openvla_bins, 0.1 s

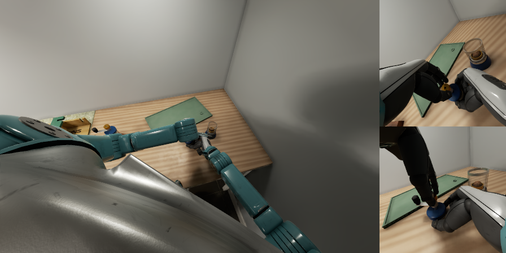R 2 78 674, -77 11 63, 35 -76 55, 21, tips 16 21 125, 15 69 125, 6 45 63. L -3 41 626, 1 59 81, 11 80 -59, 21, tips 15 -29 125, 24 -65 125, 7 -65 125. Base. Head 30 54. Camera 606, 0 -59 -81

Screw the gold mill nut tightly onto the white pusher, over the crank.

128 128 128 128 128 128 16 128 128 128 128 128 128 128 128 128 128 128 128 128 126 126 35 128 128 128 128 130 128 128 130 128 128 128 128 128 128
